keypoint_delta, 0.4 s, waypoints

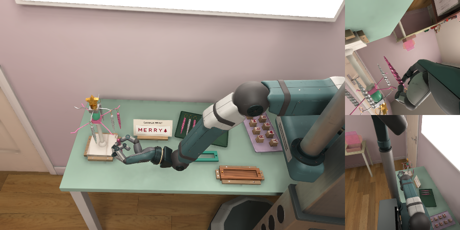R -153 699 538, -72 -39 58, -65 8 -75, 1, tips 18 35 106, 18 58 107, 6 44 67. Base. Camera 872, 4 72 69, 100 -6 0

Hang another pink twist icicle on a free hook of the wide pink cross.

R483514516501500500506499507t500501499i501497499m500500500 B500500500
